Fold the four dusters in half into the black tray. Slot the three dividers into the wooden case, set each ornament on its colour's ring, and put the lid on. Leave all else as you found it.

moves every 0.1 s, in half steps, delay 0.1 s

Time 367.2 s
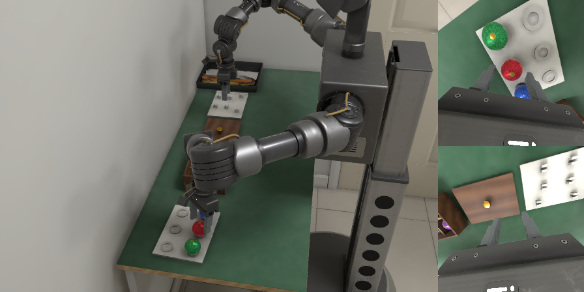C537 R500746650500600500521500598045e540653689 L476770497489599491441500581065e491670451

hold
hold
hold
L499500503500500500497
L497502504500500500496
hold
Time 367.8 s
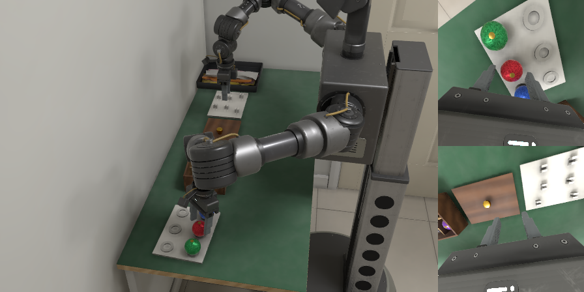C537 R500746650500600500521500598045e540653689 L476770497489599491441500581065e491669452

L499500503500500500497
hold
L500500500500500500497
hold
L502500499500500500497
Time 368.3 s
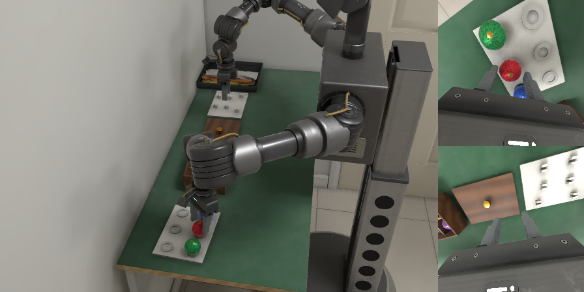C537 R500746650500600500521500598045e540653689 L476770497489599491441500581055e491670452

hold
L500500500500500500497
hold
L500500500500500500497
hold
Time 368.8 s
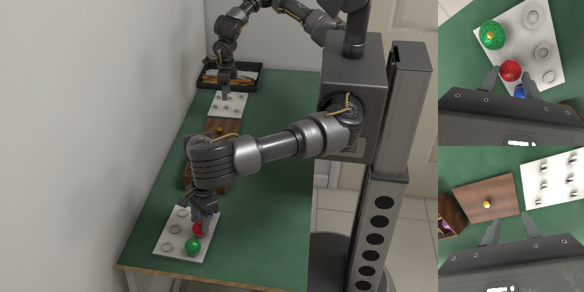C537 R500746650500600500521500598045e540653689 L476770497489599491441500581046e491670452

L500500500500500500497
hold
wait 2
L501482502
L501462502
L501444506
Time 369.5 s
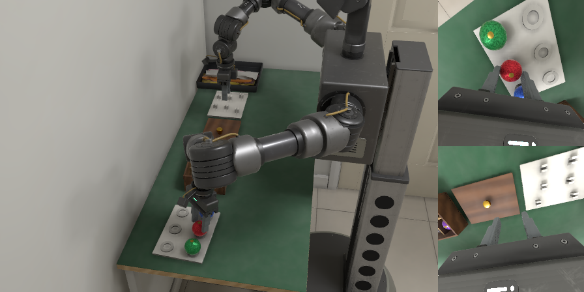C537 R500746650500600500521500598045e540653689 L476768497489599491441500581045e491668452

L500434513
L499434528
L496442543
L494456556
L492466566502500499500
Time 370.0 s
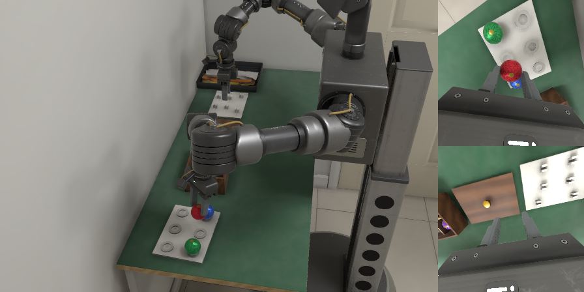C537 R500746650500600500521500598045e540653689 L476754502488599492441500581045e491660455

L493480572e479468570
L494488574e480462581
L494494574e481472583
L495498575e483488577
L494500574
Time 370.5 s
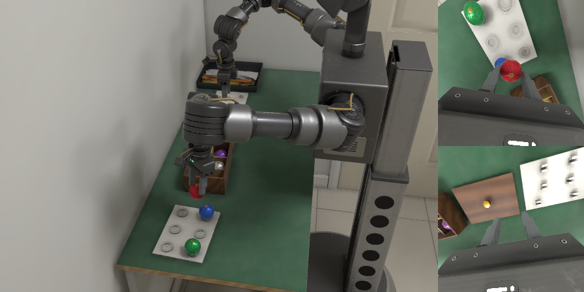C537 R500746650500600500521500598045e540653689 L474749520489599492441500581045e486652472

L494500574
L494498574
L494498574
L495498575
L495500575
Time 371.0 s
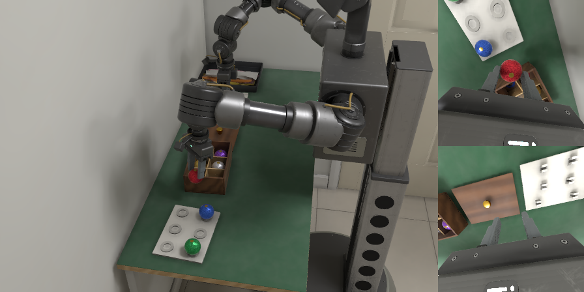C537 R500746650500600500521500598045e540653689 L472749538489599492441500580045e483652490

L495508571
L495518566
L495538550e498526556
L497554529
L499554512
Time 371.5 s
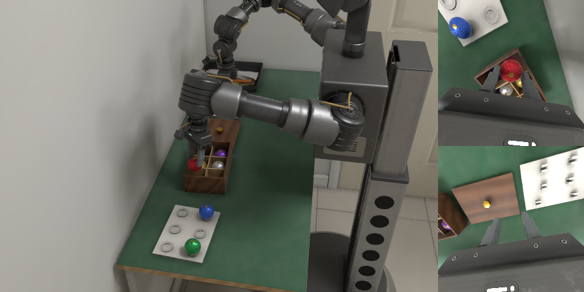C537 R500746650500600500521500598045e540653689 L471753555489599492441500580045e482656507

L498540501
L500522500
hold
hold
hold
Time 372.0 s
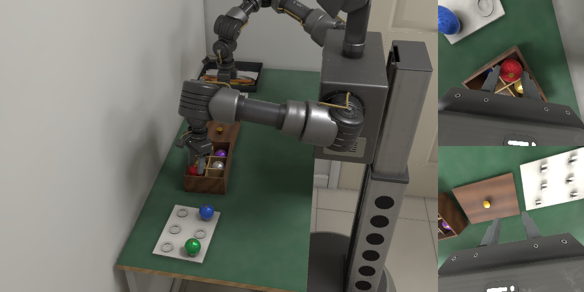C537 R500746650500600500521500598045e540653689 L471761556489599492441500581045e481662509

hold
L499502498
L500506500498498501500
L498510501
L499512503
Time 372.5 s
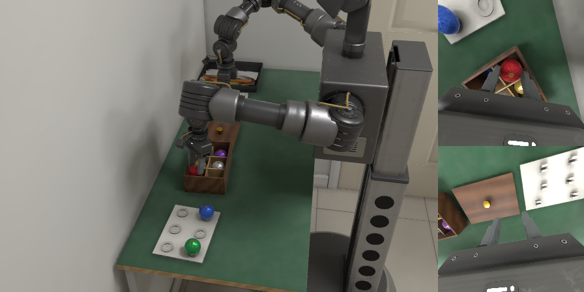C537 R500746650500600500521500598045e540653689 L471762556489599492440500580045e481662510

L500512500
L502512499
L501512497
L500512500
L500510500
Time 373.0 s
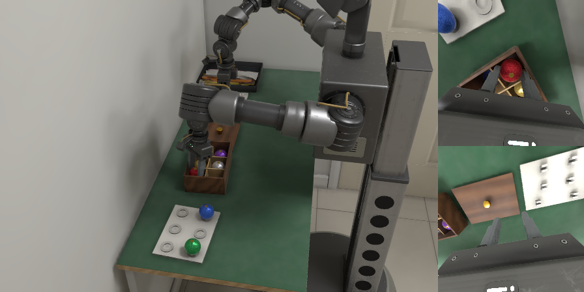C537 R500746650500600500521500598045e540653689 L471765556489599491440500580045e481665511

L500510500
L500510500
L500508500
L500506500
L500506500
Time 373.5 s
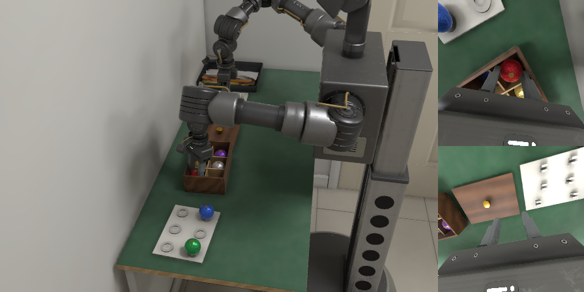C537 R500746650500600500521500598045e540653689 L471768556489599491440500580045e481667511

L500508500
L500508500
L502506499
L502506499
L500506500
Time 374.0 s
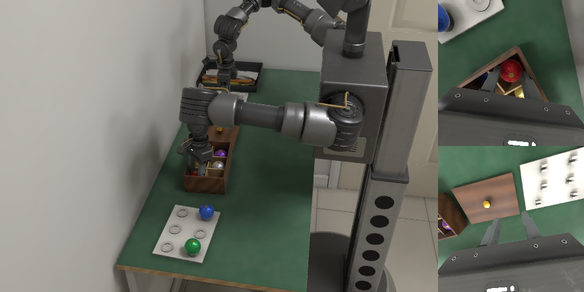C537 R500746650500600500521500598045e540653689 L471769556489599491440500580045e481668511

L500504500
L500504500
hold
hold
hold
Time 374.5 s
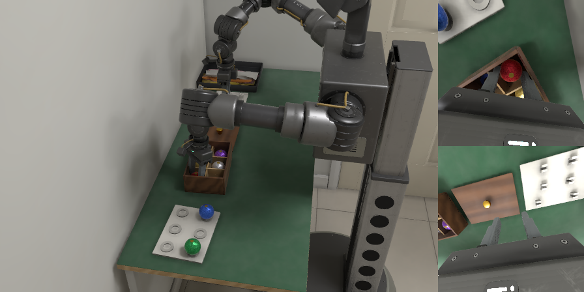C537 R500746650500600500521500598045e540653689 L471770556489599491440500580045e481669511

L500500500500500500503
hold
hold
hold
hold
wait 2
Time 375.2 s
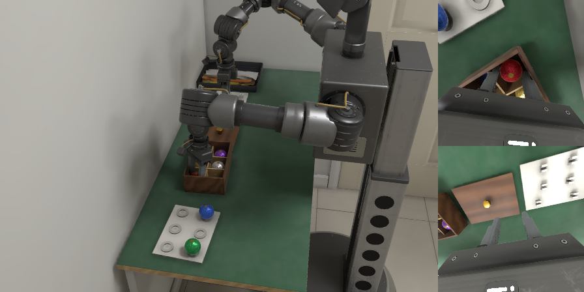C537 R500746650500600500521500598045e540653689 L471770556489599491440500580048e481669511

L500494500
L500490500
L500484500
L502480499
L502474499
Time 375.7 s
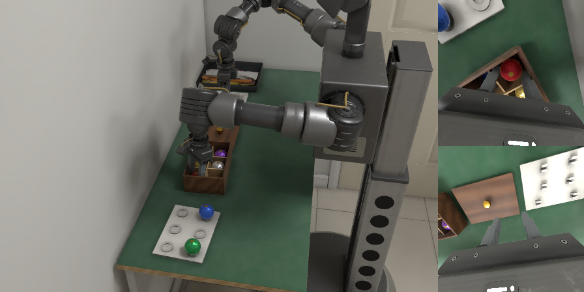C537 R500746650500600500521500598045e540653689 L471769556489599491440500580048e481668511

L500470500
L500466500e504470500
L500464500
L502474499
hold
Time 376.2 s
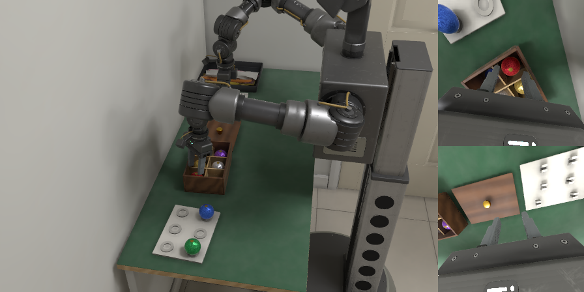C537 R500746650500600500521500598045e540653689 L471761556489599491440500580048e482662510

hold
hold
L498488488500492500504
L495476473500484500508
L493474461500474500500
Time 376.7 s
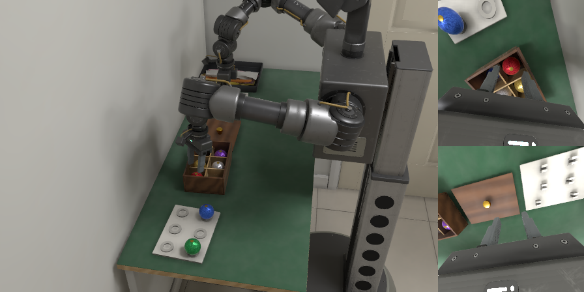C537 R500746650500600500521500598045e540653689 L471758555489599491437500578050e482660509

L491484455500468500500
L498494462500464500500
L503500471500462500500
L508500477500462500500e501492490
L512500475500462500503e505478493
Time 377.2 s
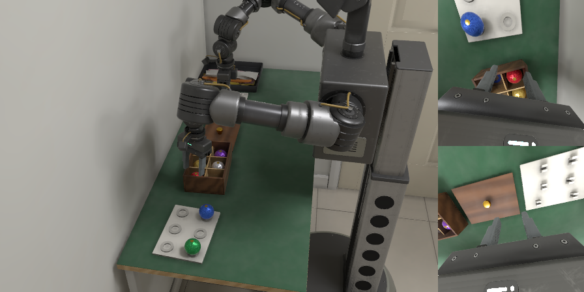C537 R500746650500600500521500598045e540653689 L470756546492599489418500557056e481659501

L515498474500462500500
L518500470500462500504
L518500470499462498500
L519500467499462498500
L519500467500462500500
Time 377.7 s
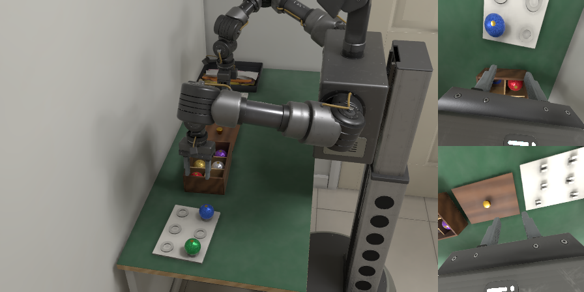C537 R500746650500600500521500598045e540653689 L474756539496599486404500528060e482657497

L520500466500462500500
L521500468500462500503
L521498468500462500500e503498471
L518500470500462500500e505488475
L516500471500462500500e506482478
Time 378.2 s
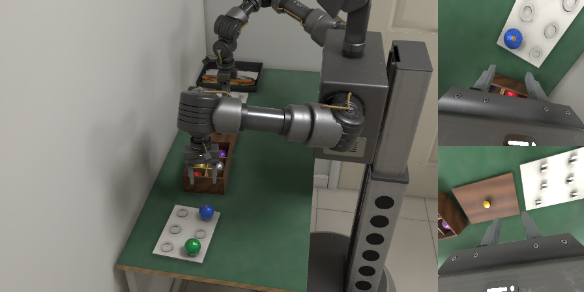C537 R500746650500600500521500598045e540653689 L479756531500599486400500495063e482658489

L515500474500462500500e506488477
L514498475500460500503e504498470
L510500476499462498500e503502471
L506502477499462498500
L500508466500466500500
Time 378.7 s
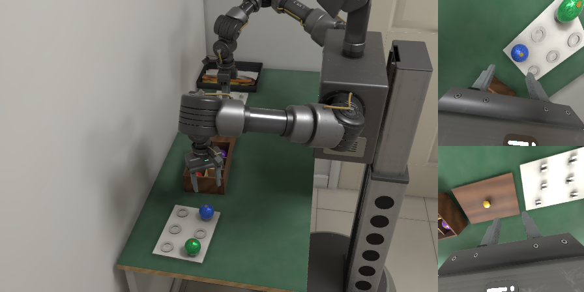C537 R500746650500600500521500598045e540653689 L482756525505599487407500463066e483656482

L494518455500468500500
L491542453500474500500
L491564462500478500500
L495566478
L498550492500494500500
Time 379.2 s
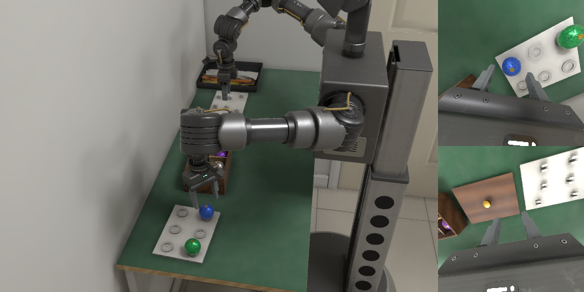C537 R500746650500600500521500598045e540653689 L481765515508599488419500442066e483663473

L500526500
hold
hold
hold
hold
L501500502500500500497
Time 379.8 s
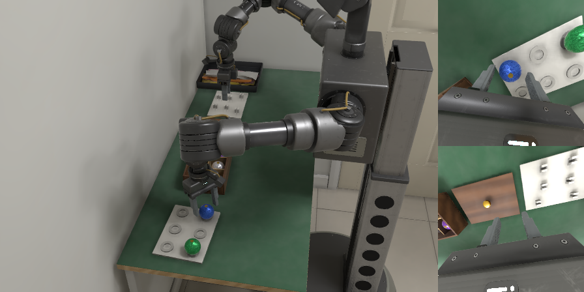C537 R500746650500600500521500598045e540653689 L480770515509599489419500441066e483668473

L499500503500500500496
hold
L500498500500500500497
hold
L500500500500500500497
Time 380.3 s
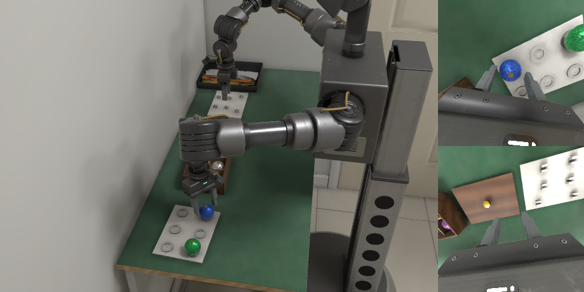C537 R500746650500600500521500598045e540653689 L480770515509599489419500441059e483668473

L500500500
L500500500500500500497
hold
L500500500500500500497
hold
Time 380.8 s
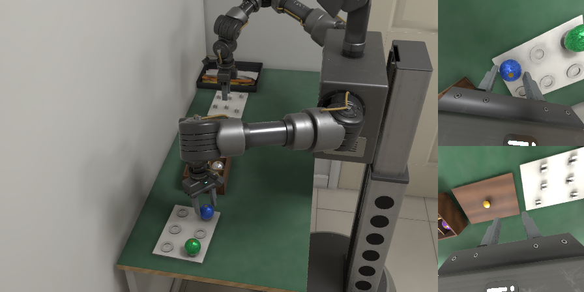C537 R500746650500600500521500598045e540653689 L480770515509599489420500441053e483668473

L500500500500500500497
hold
L500500500500500500497
hold
L500500500500500500497
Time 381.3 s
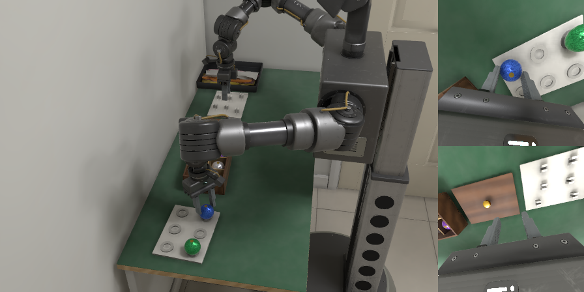C537 R500746650500600500521500598045e540653689 L480770515509599489419500441045e483668473

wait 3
L500484500e503482496
L500466500e505468497
L502446504501500502500
L505438509
L505436522
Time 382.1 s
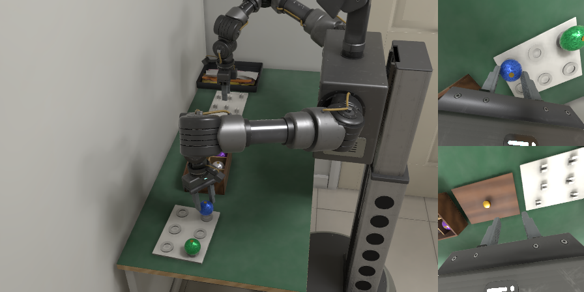C537 R500746650500600500521500598045e540653689 L480764516508599489420500441045e484663473

L506442533
L508452548
L510462556
L514476563
L515488565e493488563
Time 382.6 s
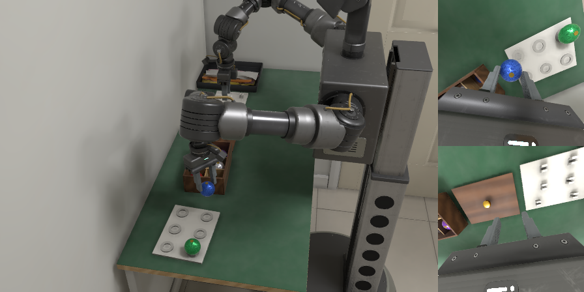C537 R500746650500600500521500598045e540653689 L482751525508599489419500441045e484655478

L514496568
L514498568
L514498568
L514500568
L513510566
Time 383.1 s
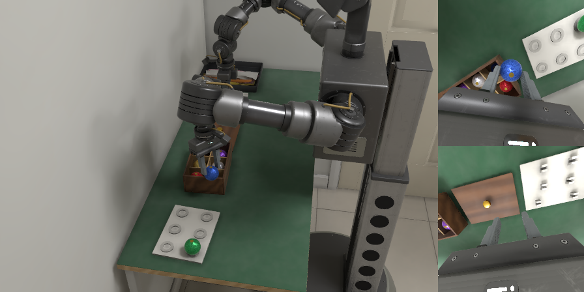C537 R500746650500600500521500598045e540653689 L486749543508599489420500441045e483654497

L512522560
L508540544e497528549
L504554525e495534532
L502552508
L503538501
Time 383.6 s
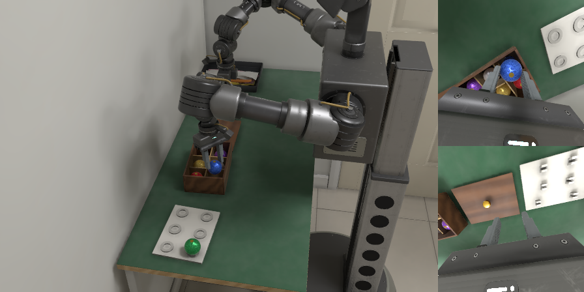C537 R500746650500600500521500598045e540653689 L488756554508599489420500441045e482659507

L501520497
hold
L500500500
hold
hold
L498502501
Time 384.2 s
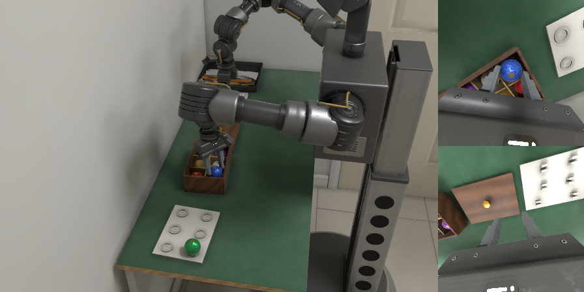C537 R500746650500600500521500598045e540653689 L488761554508599489420500441045e481663508

L496506502
L496510502
L496512502
L497512499
L499512498
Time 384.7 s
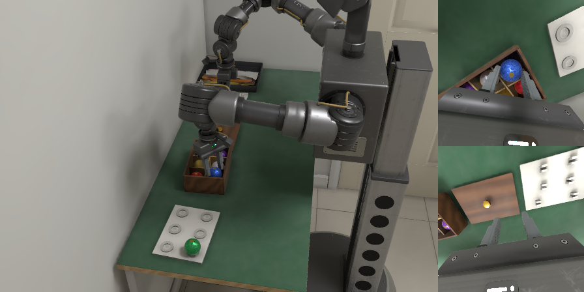C537 R500746650500600500521500598045e540653689 L487763554508599489420500441045e481664509

L502512499
L502510499
L500510500
L500510500
L500510500
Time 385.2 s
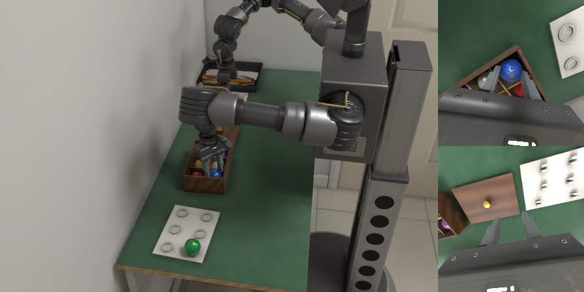C537 R500746650500600500521500598045e540653689 L487766554508599489420500441045e481666509

L500508500
L500508500
L500506500
L500506500
L500506500
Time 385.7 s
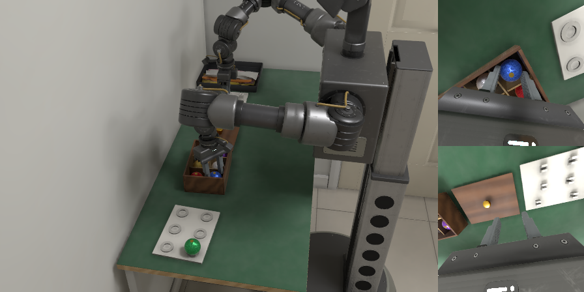C537 R500746650500600500521500598045e540653689 L487768554508599489420500441045e481668509

L502506499
L500506500
L500506500
L500506500
hold
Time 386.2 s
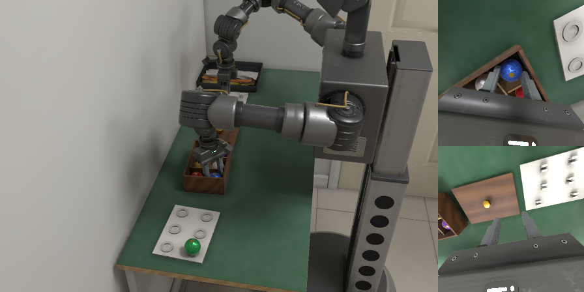C537 R500746650500600500521500598045e540653689 L487770554508599489420500441045e480669510

hold
hold
L500500500500500500503
hold
hold
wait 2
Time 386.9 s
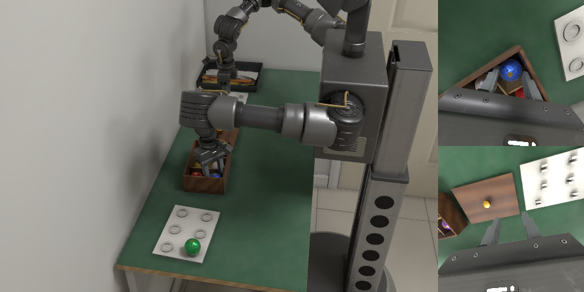C537 R500746650500600500521500598045e540653689 L487770554508599489420500441047e480670510

hold
hold
hold
hold
L502496499
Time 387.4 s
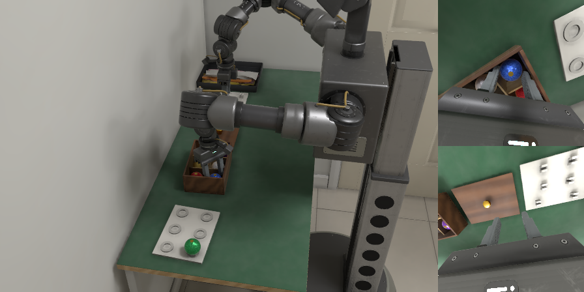C537 R500746650500600500521500598045e540653689 L487770554508599489420500441047e480670510

L503490501
L503484501
L500480500
L500474500
L500470500
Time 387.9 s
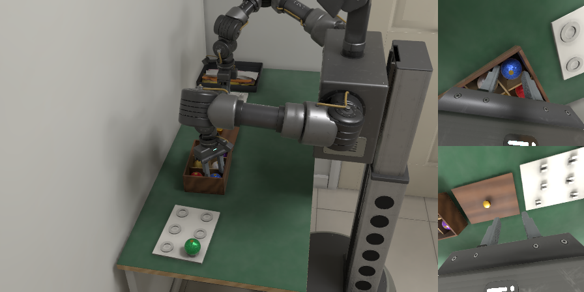C537 R500746650500600500521500598045e540653689 L487767554508599489420500441048e481668509

L500466500
L500464500e505468497
L500474500
hold
hold
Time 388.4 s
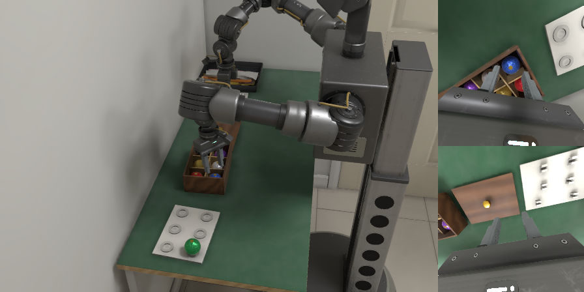C537 R500746650500600500521500598045e540653689 L487760554508599489420500441048e481662508

hold
L497486486501500502505
L493474470504500503509
L487474446506500503500
L483486425507500505503
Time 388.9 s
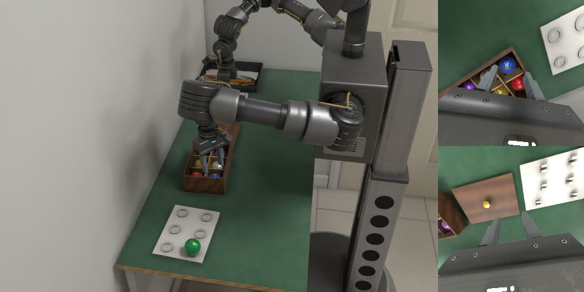C537 R500746650500600500521500598045e540653689 L486756549507599491420500441057e481659501

L480496413508500507500
L481500410508500507500e509496395
L481500410507500505500e516494394
L481498410506500503500e521496400
L482500412506500503500
